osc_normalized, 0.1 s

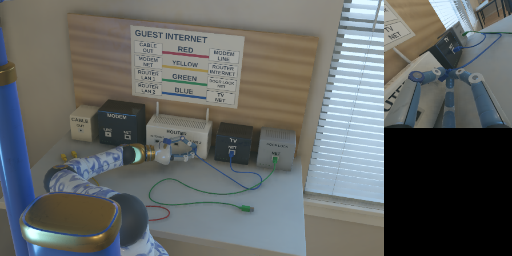R 686 -60 61, 44 -90 -6, -41 -14 -90, 6, tips 0 -15 146, 6 7 144, -5 8 143. Base. Camera -609 -237 848, 87 12 -47, 16 -99 4

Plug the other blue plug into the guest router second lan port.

[0.008, -0.003, -0.011, 0.000, 0.000, 0.000, 0.95, 0.000, 0.000, 0.000, 0.000, 0.000, 0.000, 0.000, 0.000, 0.000, 0.000, 0.000, 0.000]
